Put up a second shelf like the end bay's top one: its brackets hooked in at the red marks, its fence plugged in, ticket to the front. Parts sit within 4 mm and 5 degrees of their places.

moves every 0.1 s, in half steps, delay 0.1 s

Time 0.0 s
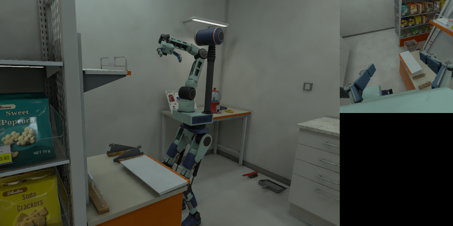C511 R501476628523553418410480461138e564463715

hold
B500501500
B501503500
B502506501
B503509501
B504512501
B505515501
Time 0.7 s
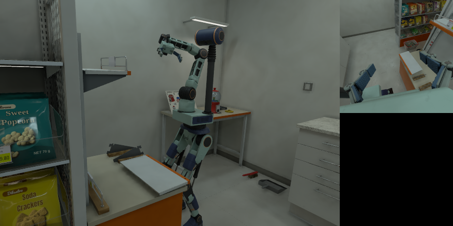C511 R502476625523553418410480461138e564463711

B506518502
B507521502
B508523503
B508525503
B509527503
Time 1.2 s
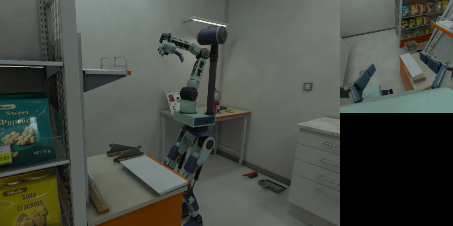C511 R504476613524553419410480460138e566463699

B510530503
B510532503
B511533503
B512535504
B512536504
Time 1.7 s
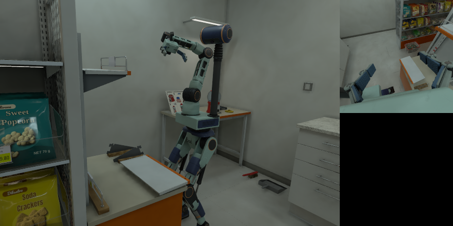C511 R509476596525553419411480459138e570463682

B512537504
B512538504
B513539504
B513540504
B513540504
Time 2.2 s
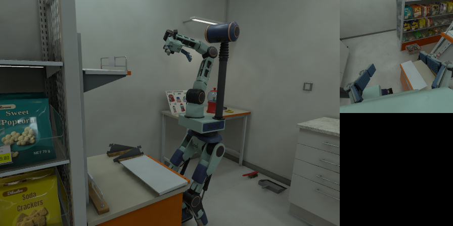C511 R515476574526553419412480458138e575463660

B513540504
B513538504
B513539504
B513538504
B512537504
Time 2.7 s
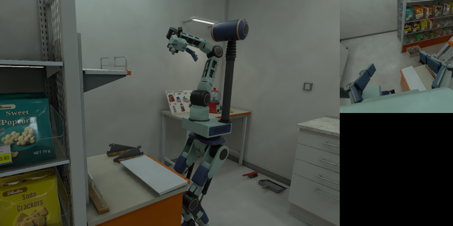C511 R521476551527553420412480457138e580463639

B512536504
B511535504
B511533503
B510531503
B509529503
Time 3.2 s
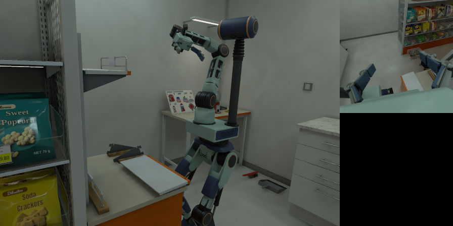C511 R527476533528553420413480456138e583463624

B509526503
B508524502
B507522502
B506519502
B506517502
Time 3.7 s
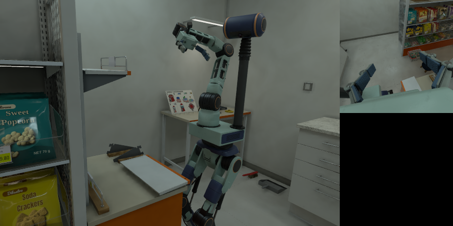C511 R532476517529553421413480455138e588463608

B505514502
B504511501
B502507501
B501504500
hold
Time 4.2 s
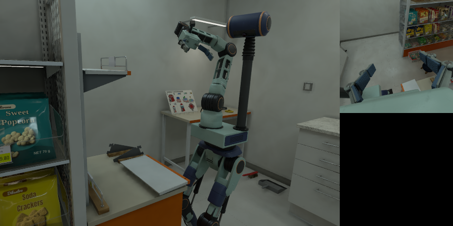C511 R534476511530553421413480454138e589463602

hold
hold
R482512491506504502495
R462528481511508506485
R442542470517510508500
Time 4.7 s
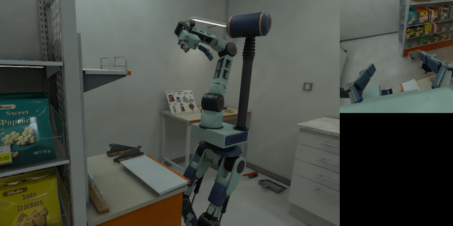C511 R531478510527556422413480455136e588462600

R429554468520512510481
R423562469523514510500
R425566473523514510486
R424570477521512511500
R426572481521510511486
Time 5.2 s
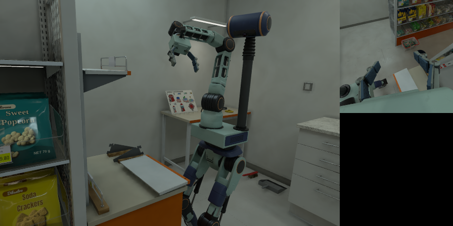C511 R512493501514572432410481461103e579455586

R428576485521510511500
R430580489521508511486
R432580493519506512500
R435582496519506512487
R438584498520506510500
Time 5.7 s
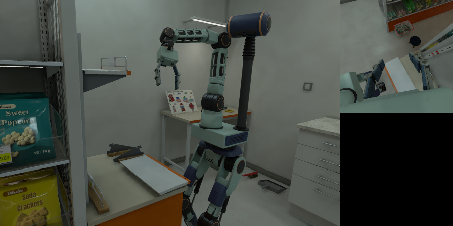C511 R494512498504583445409479463084e570452576

R438586498518504509487
R440586499518502509500
R440588502518502509487
R443588502515500509500
R444588504514500508489
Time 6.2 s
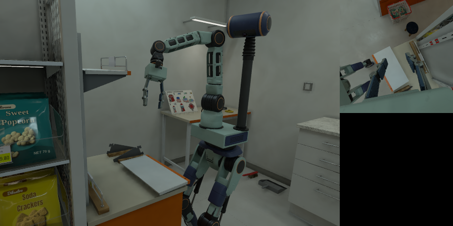C511 R478536497496592460410479461059e557451562

R442588506514500508500
R444586504514498508492
R443586502514498508500
R442586503512498507497
R440586502512496504500
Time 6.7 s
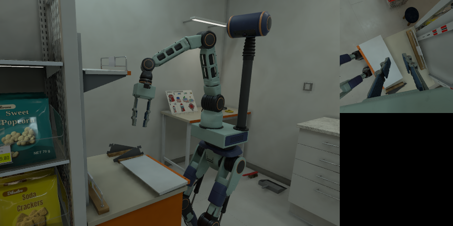C511 R462560498491596472412479457043e542455547

R439584501511496506500e438538440
R438582498511496506500e440544444
R437580497511496506500
R431578495509496505500
R429574491508494506500
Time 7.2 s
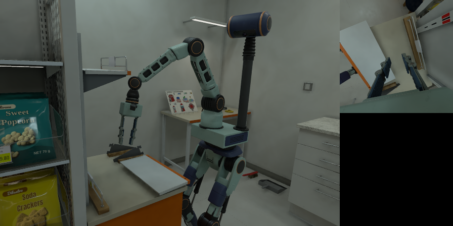C511 R443585498488598483415481451040e520470529

R425570485506494505500
R422564483506494505500
R419556478505494504500
R420548473505494504500
R426540471
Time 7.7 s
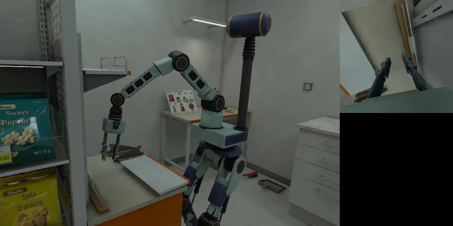C511 R422603493487599489418483445040e502491520

R436530468500498503500
R450516469
R464510475
R479504484
hold
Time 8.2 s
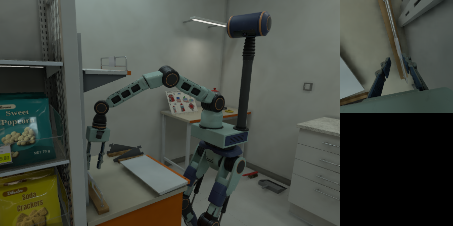C511 R409609486486599490419483443040e494505518

hold
hold
hold
hold
hold
R495508496505500494497
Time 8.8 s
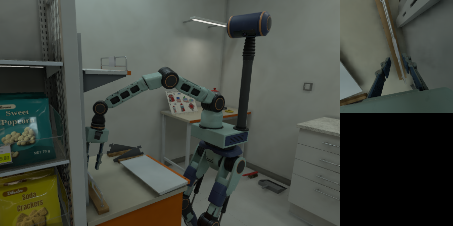C511 R408609486486598490419482444040e495505518

R490516493507502488495
R489526491509502485500
R490526493508502486496
R495532494
R497538498501500498497
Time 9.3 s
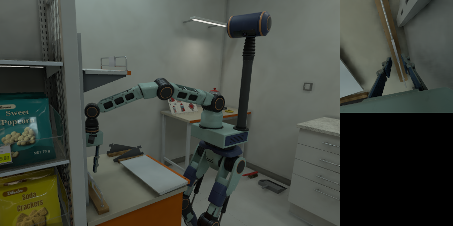C511 R406613484496600496417494444031e488521518

R498534499
R498530499
R500518500
hold
hold
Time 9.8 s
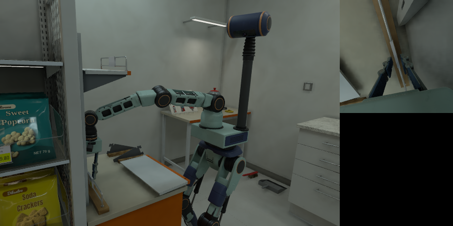C511 R406622484496600497417495444028e487528518

R501500498500500500472
hold
R500500500
hold
hold
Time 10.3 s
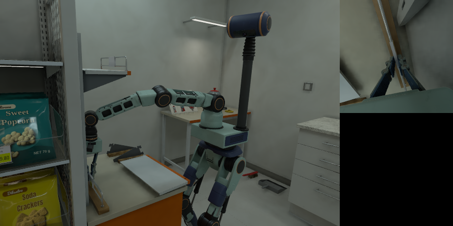C511 R406622484496600497417495444008e487528518

hold
hold
hold
R500482500
R502466501
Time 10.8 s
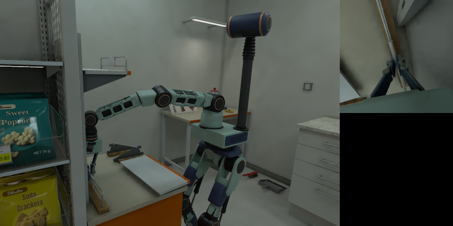C511 R406621484497600497417495444007e487527518

R506460505500494500500
R511468509501486498500
R520474513502478497500
R529478518502470497500
R533478520502464497500
